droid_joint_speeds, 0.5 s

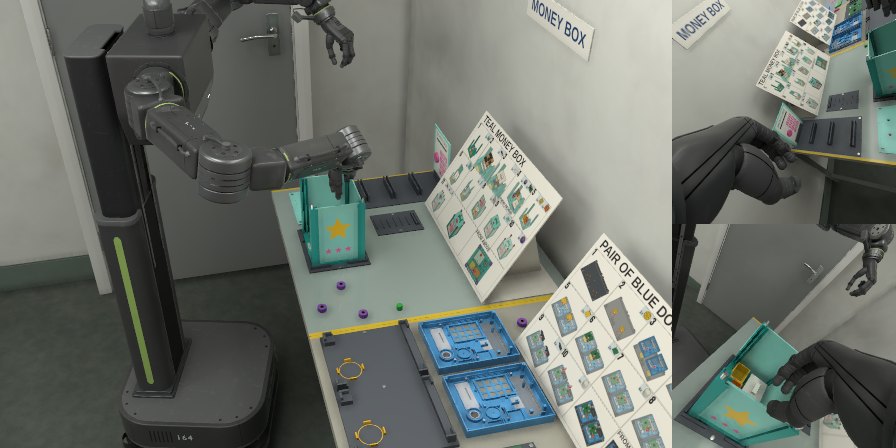R joints 88 56 -98 102 123 -61 -67, 451 -161 207, -2 4 -100, -19 98 4, 15, tips 13 25 104, 20 53 106, 5 53 105, -9 34 56, -18 33 50. L joints 127 91 -117 124 92 -62 5, 432 328 314, 0 0 -100, -88 48 0, 15, tips 13 -25 104, 20 -53 106, 5 -53 105, -8 -34 56, -18 -33 50. Torso joints 787. Base. Camera 538 -1541 1092, -5 82 -58, 100 5 -2

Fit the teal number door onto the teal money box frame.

[0.22, 0.01, 0.09, 0.02, 0.12, -0.20, 0.15, 0.81, 0.000, 0.000, 0.000, 0.000, 0.000, 0.000, 0.000, 0.000, 0.000, 0.000, 0.000, 0.000, 0.000, 0.000, 0.000, 0.00, 0.00, -0.01, 0.00, 0.00, 0.00, 0.00, 0.81, 0.000, 0.000, 0.000, 0.000, 0.000, 0.000, 0.000, 0.000, 0.000, 0.000, 0.000, 0.000, 0.000, 0.000, 0.000, 0.001, 0.000, 0.000, 0.000]
